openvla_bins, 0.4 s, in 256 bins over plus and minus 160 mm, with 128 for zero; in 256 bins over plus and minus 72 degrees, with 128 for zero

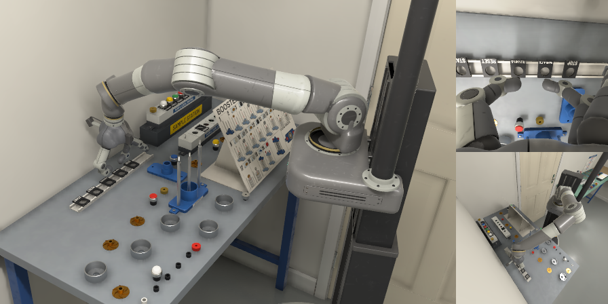R -364 46 1750, -11 79 61, 50 -48 72, 35, tips 0 -31 158, 30 125 157, 0 28 160, -30 124 157. Base. Camera 1903, 6 -85 -53

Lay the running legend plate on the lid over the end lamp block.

113 146 123 128 128 128 59 128 128 128 128 128 128 128 128 128 128 128 128 128 128 128
